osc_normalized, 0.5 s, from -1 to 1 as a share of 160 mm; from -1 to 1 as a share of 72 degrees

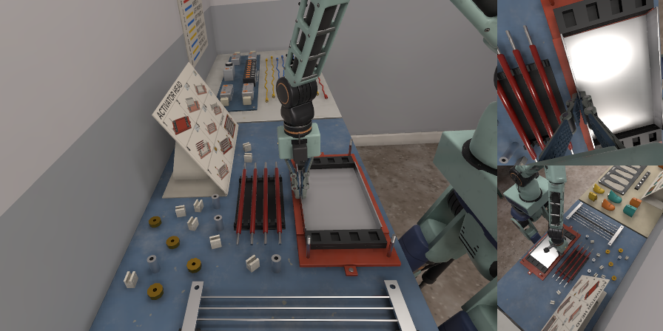R 379 -161 39, -5 0 -100, -100 1 5, 3. Base. Camera 451 459 564, 8 -82 -57, -100 -4 -8

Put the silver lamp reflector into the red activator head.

[-0.002, 0.004, -0.006, 0.001, -0.008, 0.000, 0.80, 0.000, 0.000, 0.000]
